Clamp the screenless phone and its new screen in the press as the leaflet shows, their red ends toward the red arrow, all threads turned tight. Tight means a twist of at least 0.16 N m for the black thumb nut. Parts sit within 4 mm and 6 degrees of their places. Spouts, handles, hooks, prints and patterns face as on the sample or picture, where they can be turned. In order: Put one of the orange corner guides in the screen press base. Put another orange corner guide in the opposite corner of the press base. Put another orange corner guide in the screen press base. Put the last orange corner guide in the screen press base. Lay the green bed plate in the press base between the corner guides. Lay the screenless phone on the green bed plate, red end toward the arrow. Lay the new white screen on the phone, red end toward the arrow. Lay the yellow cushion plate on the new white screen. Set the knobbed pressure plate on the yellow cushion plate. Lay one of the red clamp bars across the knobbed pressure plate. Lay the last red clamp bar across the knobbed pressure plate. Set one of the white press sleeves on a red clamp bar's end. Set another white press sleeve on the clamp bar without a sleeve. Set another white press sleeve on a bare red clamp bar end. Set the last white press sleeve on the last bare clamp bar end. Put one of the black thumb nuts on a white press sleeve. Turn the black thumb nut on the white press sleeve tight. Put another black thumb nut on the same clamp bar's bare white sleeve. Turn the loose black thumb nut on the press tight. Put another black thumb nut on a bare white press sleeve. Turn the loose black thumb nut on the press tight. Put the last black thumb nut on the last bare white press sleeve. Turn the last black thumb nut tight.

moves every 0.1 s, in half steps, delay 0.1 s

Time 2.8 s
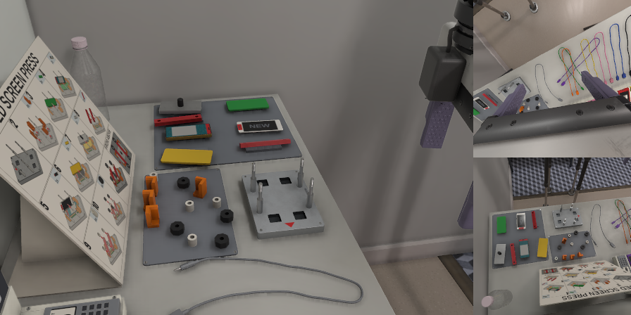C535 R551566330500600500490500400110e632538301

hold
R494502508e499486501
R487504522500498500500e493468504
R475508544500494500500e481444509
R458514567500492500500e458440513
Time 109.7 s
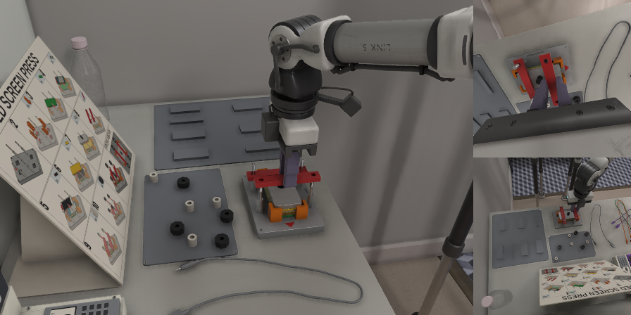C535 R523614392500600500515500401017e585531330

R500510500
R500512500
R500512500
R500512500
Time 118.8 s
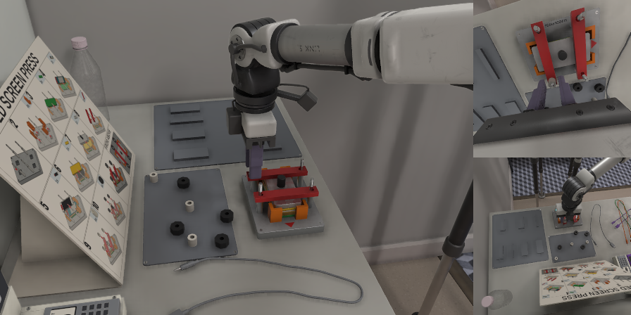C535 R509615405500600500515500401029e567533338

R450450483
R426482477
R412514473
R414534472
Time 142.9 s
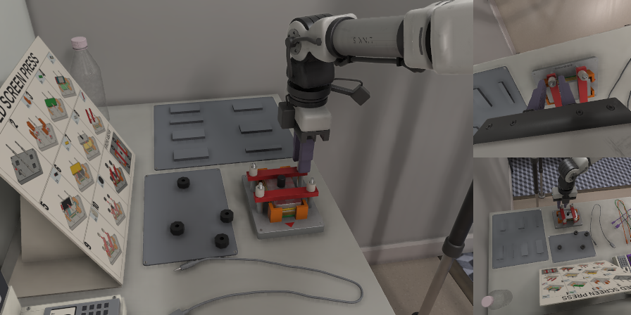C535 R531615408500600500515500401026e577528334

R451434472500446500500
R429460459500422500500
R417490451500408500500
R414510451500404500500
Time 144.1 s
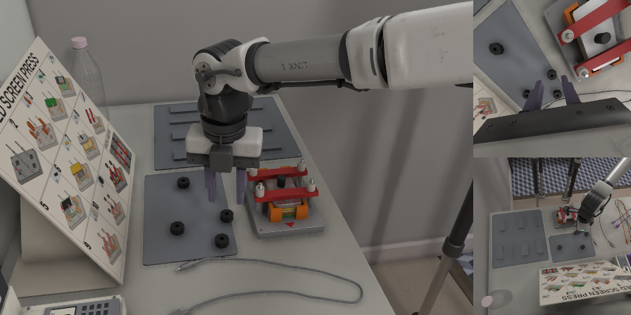C535 R497624388500600500599500486036e567534338

R500508500
hold
R500502500
hold
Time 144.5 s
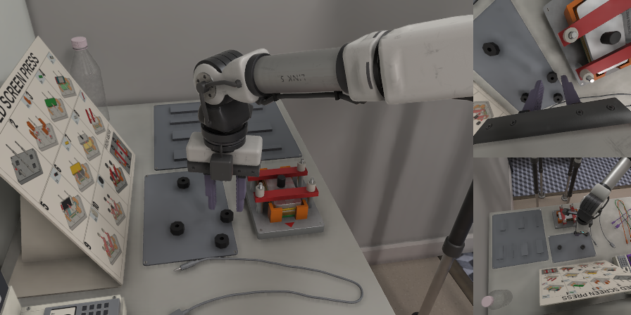C535 R497625388500600499599500486036e567536338

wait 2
R501508501
R503516500
R501524499
R500526500
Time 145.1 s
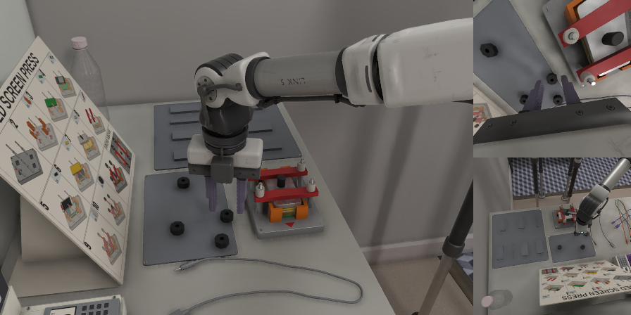C535 R498627388500600500599500486036e566538338

R499522501
R500516500
R500508500
hold
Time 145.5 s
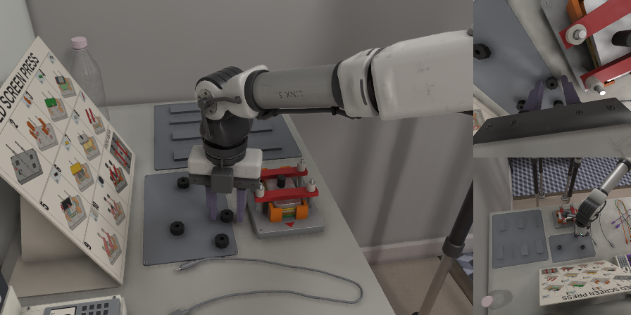C535 R498632388500600499599500486036e566540338

hold
R500500500500500500480
hold
hold
hold
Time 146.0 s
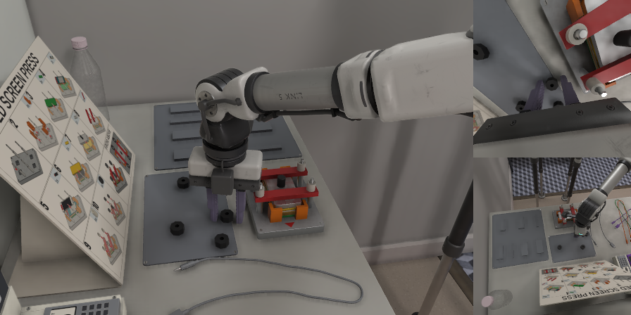C535 R498632388500600499599500486022e566540339

hold
hold
R500500500500500500492
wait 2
R500482500
R501462501
R504430502500492500500
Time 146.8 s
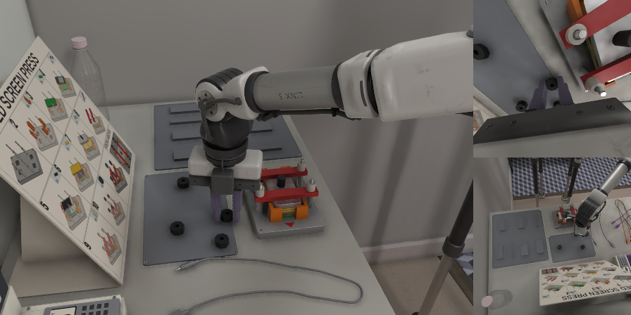C535 R497629388500600499599500486021e566537338

R507410502500480500500
R516416509501450499500
R529436517501422499500
R533460519500406500500
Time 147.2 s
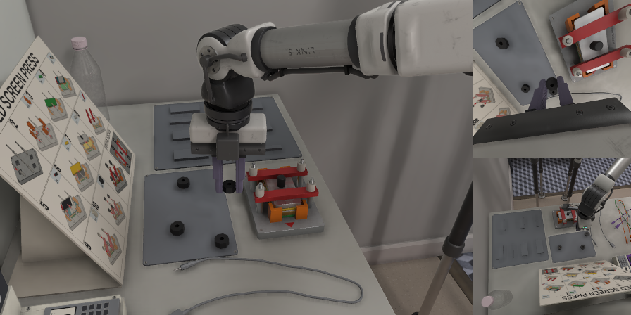C535 R500613390500600500599500512021e570527338

R534478518500402500500
R534490520500402500500
R534494520500402500500
R536496519500402500500
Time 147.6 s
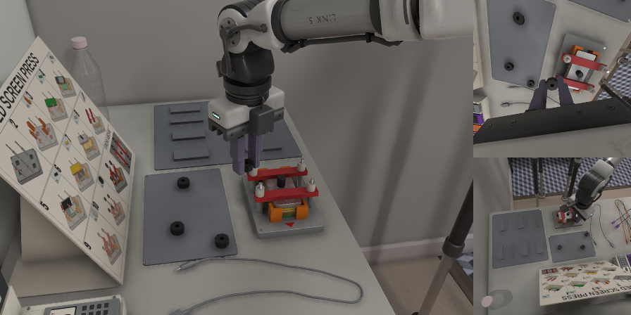C535 R507608394500600500568500574021e573520338

R536496519500402500500
R533496519499404499500e508484501
R533496519500404500500e510512491
R534496520500402500500e510510491
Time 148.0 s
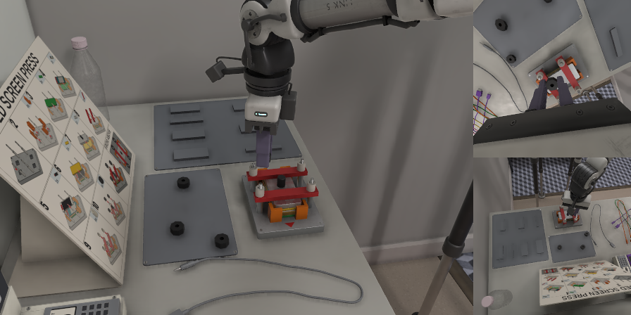C535 R516607399500600500495500600021e575518337

R536496519500402500500
R534496520500402500500e509498498
R533496519500402500500e509514492
R533498519500404500500e506508495
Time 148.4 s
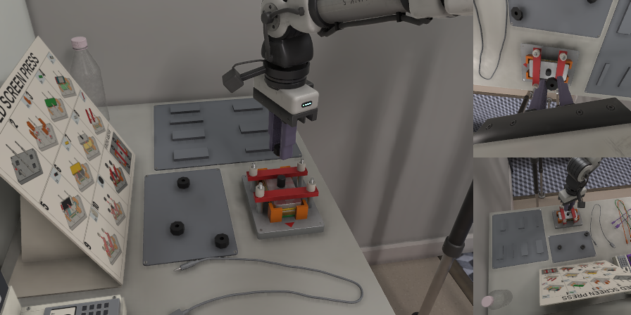C535 R522606403500600500437500578021e578519336

R533500519500408500500
R532502517500414500500
R527506516500420500500
R521514511500440497500
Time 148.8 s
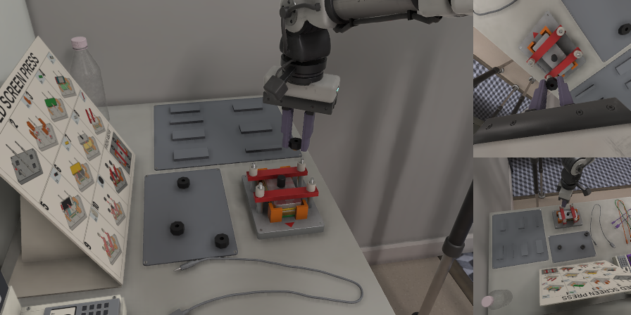C535 R529606407500600500403500523021e578516337

R512518508501462499500
R505516503500480500500
R501510501
hold
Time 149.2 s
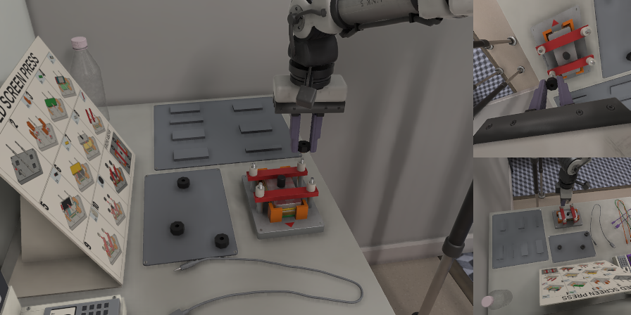C535 R531609408500600500400500498021e577517337

R500502500
hold
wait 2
R500508500
R500516500
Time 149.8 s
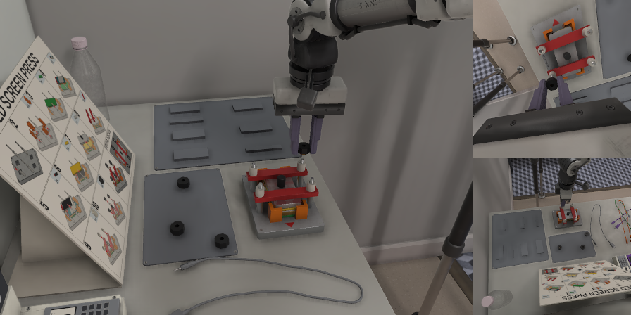C535 R531610408500600500400500498021e576517337

R500518500
R499514499
R500512500
R500510500
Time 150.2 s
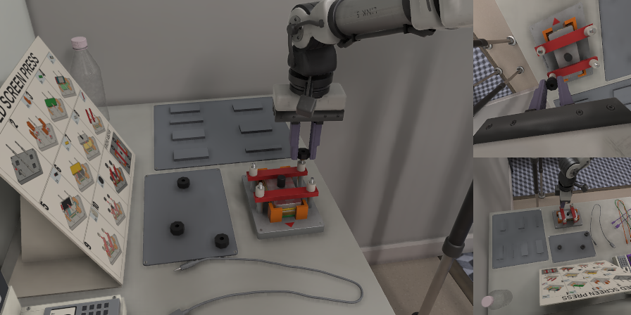C535 R531613408500600500400500498021e575519337

R500506500
hold
hold
R500504500500546500490
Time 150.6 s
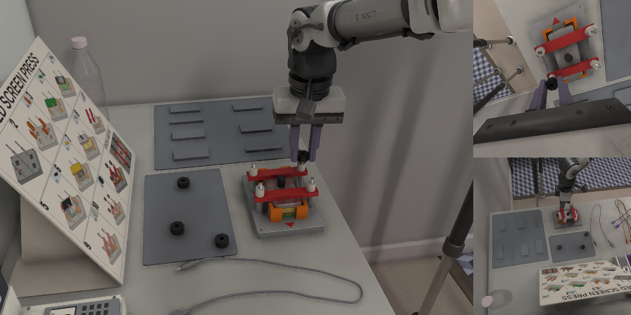C535 R531614408500600500400500498021e575519337

R500504500500592500500
R500504500500614500500
R500504500500616500500
R500504500500616500500
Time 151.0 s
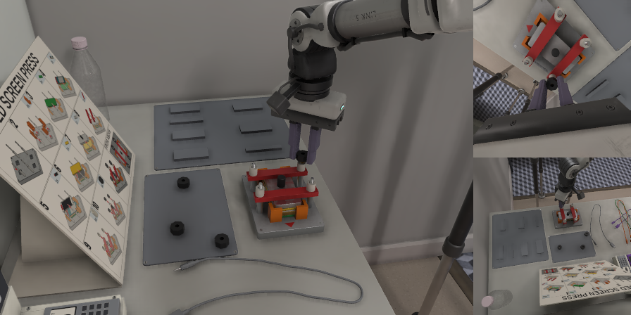C535 R531614408500600500425500566021e575519337

R500504500500616500500
R500504500501616499500
R500504500501614499500
R500504500500614500500
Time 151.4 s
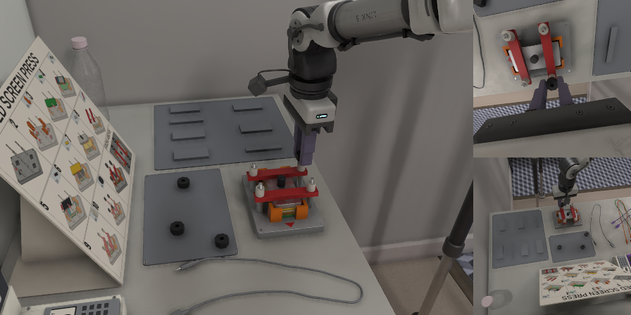C535 R531614408500600500498500600021e575520337

R500504500500616500500
R500502500500616500500e500510497
R500502500501616499500
R500502500501616499500
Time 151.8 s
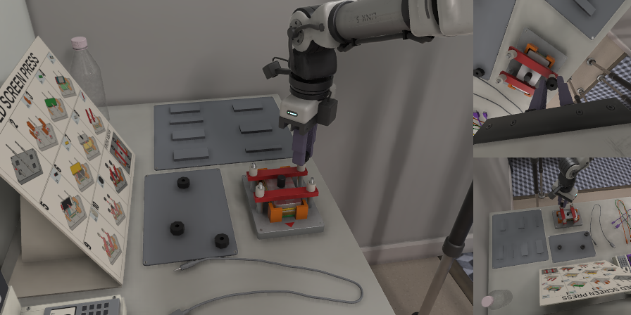C535 R531614408500600500573500568021e575521336

R500502500500616500500
R500502500500616500500
R500502500500616500500
R500502500499614499500
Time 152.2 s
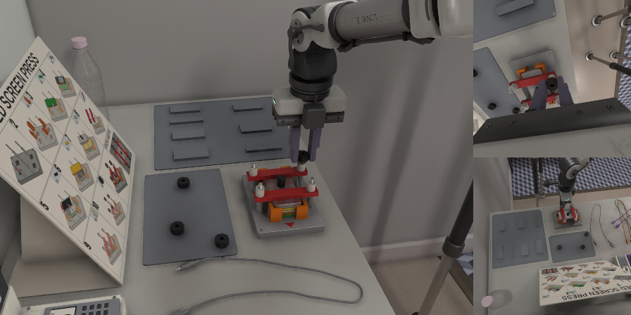C535 R531614408500600500600500491021e575521336

R500502500499614499500
R500502500501616499500
R500502500501616499500
R500502500500614500500
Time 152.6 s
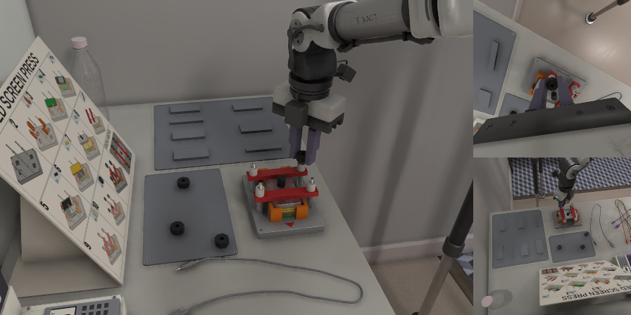C535 R531614408500600500560500420021e575521336

R500502500500614500500
R500502500500616500500
R500502500500616500500
R500502500500616500500e499508501
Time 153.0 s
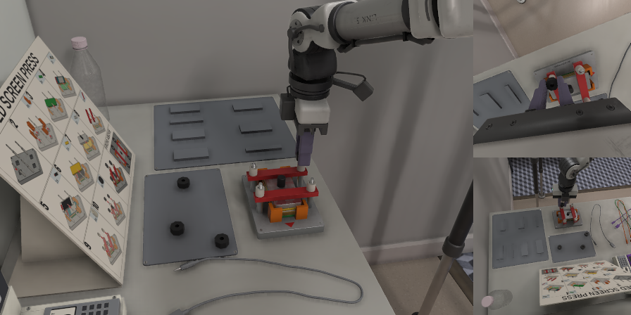C535 R531614408500600500481500402021e575521336

R500502500499608499510
R500502500500568500509
R500502500500526500500
hold
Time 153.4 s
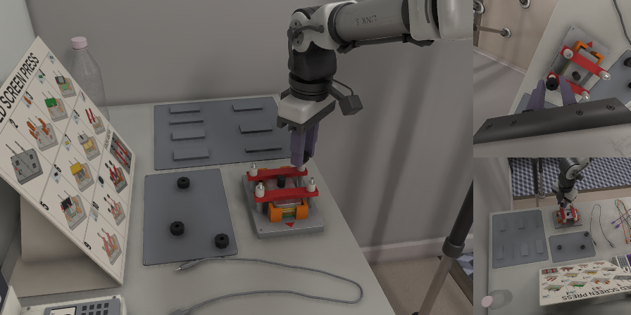C535 R531615408500600500435500424030e576522336

R500500500500492500500
R500500500500456500500
R500500500500416500500
R500500500500398500500
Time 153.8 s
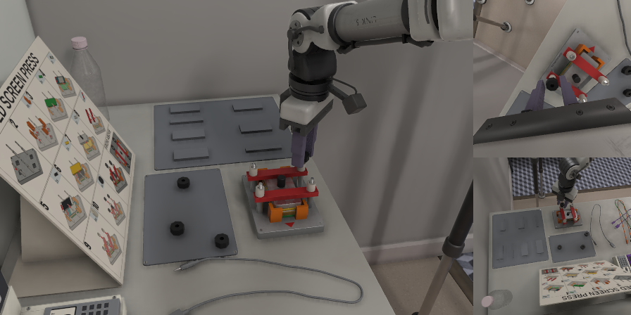C535 R531615408500600500461500408030e575521336

R500500500500394500500
R500500500500392500500
R500500500500392500500
R500500500500392500500
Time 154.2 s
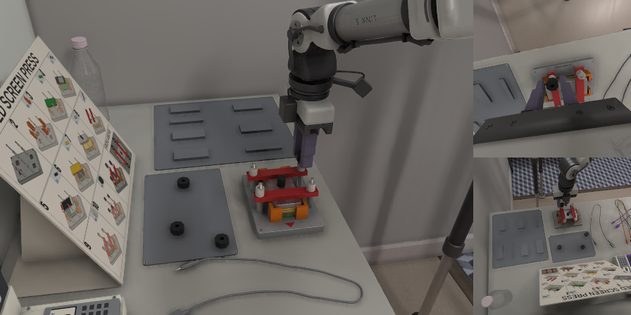C535 R531615408500600500537500407030e575521337

R500500500500392500500
R500500500500394500500e499504501
R500500500500394500500
R500500500500392500500
